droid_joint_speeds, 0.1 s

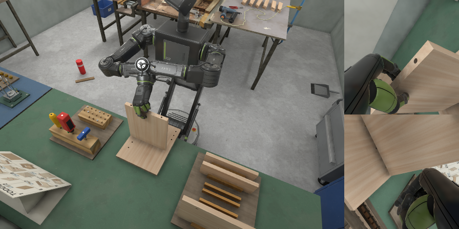R joints 70 24 -80 130 33 -114 63, 397 -72 943, 13 -37 -92, 95 31 1, 0, tips 21 44 80, 18 47 124, 6 43 75, -10 40 66, -22 39 60. L joints 106 11 -95 91 59 -101 71, 539 43 1074, 8 39 -92, -99 -5 -10, 12, tips 12 -34 123, 22 -60 125, 8 -62 124, -10 -43 56, -22 -42 51. Torso joints 410. Base. Camera 1028 366 1778, -60 -23 -77, -42 91 6

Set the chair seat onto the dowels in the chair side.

[0.00, 0.00, 0.00, 0.00, 0.00, 0.00, 0.00, 1.00, 0.000, 0.000, 0.000, 0.000, 0.000, 0.000, 0.000, 0.000, 0.000, 0.000, 0.000, 0.000, 0.000, 0.000, 0.000, -0.02, 0.02, -0.01, 0.01, -0.02, 0.01, 0.01, 1.00, 0.005, 0.032, 0.025, 0.001, -0.016, 0.006, -0.001, -0.016, 0.012, 0.000, 0.000, 0.000, 0.000, 0.000, 0.000, 0.000, 0.000, 0.000, 0.00]
